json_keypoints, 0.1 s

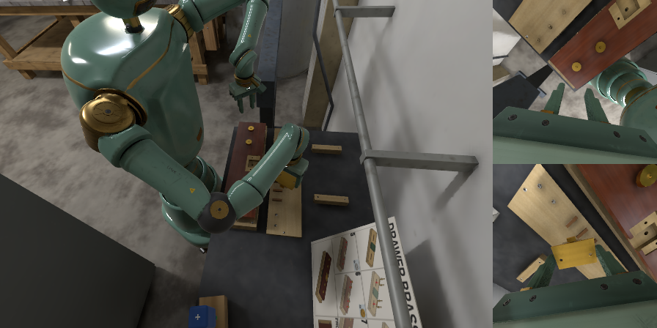R 490 -130 108, 0 0 -100, -88 48 0, 75. L 316 138 182, 0 0 -100, -79 -61 0, 38. Base. Camera 451 -567 811, -13 56 -82, 99 14 -6
{"right": {"points": [489.7, -130.5, 228.3, 532.1, -152.9, 108.4, 448.4, -107.5, 108.1]}, "left": {"points": [315.8, 137.8, 302.4, 292.6, 120.2, 182.3, 339.0, 155.9, 182.4]}, "base": [0.0, 0.0, 0.000]}

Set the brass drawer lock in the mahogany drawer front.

{"right": {"points": [475.4, -111.9, 230.4, 517.6, -117.2, 110.5, 433.8, -107.0, 110.3]}, "left": {"points": [315.8, 137.9, 302.4, 292.7, 120.4, 182.3, 339.0, 156.0, 182.4]}}
